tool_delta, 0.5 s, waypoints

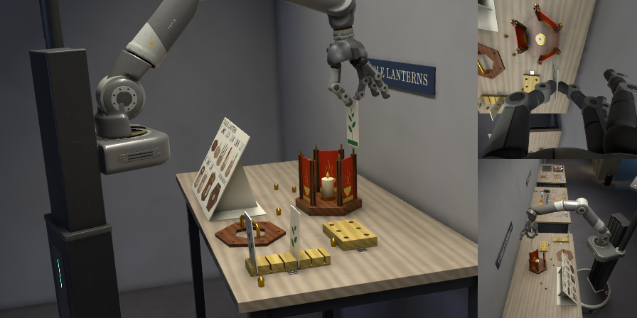R 318 259 1787, 12 99 3, 95 -12 30, 0, tips 0 -12 175, 30 94 176, 0 8 177, -30 95 177. Base. Camera 614, -1 23 97, 100 6 0

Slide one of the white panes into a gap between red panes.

R576536502500500498500t500510496i500500500m500484493r500500500 B500500500
